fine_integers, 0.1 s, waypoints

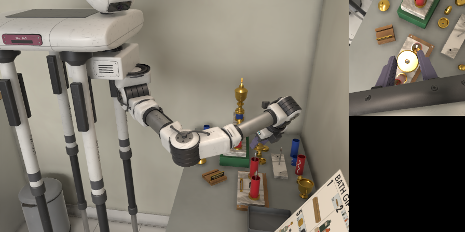R 708 12 213, -34 40 -85, 76 64 0, 40. Base. Camera 625 -1096 856, -19 88 -44, 98 20 -3
70827,1239,21301,-11042,-23789,-3167,4011,0,0,0

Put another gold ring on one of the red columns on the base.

69636,-3675,18548,-10179,-24090,-2850,3563,-1,-11,-3
